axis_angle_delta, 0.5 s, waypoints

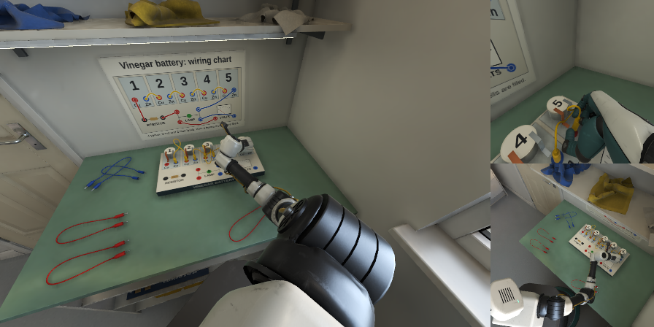R 495 -578 915, 52 -24 -82, -34 -94 6, 12, tips 17 28 107, 18 65 108, 6 44 74, -10 41 66, -21 39 61. Base. Head -50 45. Camera 52 -68 1483, 44 -54 -72, -77 -64 1

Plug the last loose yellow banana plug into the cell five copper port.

position: 0.0 0.0 0.4; gripper: 1.1; thumb: 0.0 0.0 0.0; index: 0.0 0.0 0.0; middle: 0.0 0.0 0.0; ring: 0.0 0.0 0.0; little: 0.0 0.0 -0.1
base: 0.0 0.0 0.0
head: 0.6 0.0
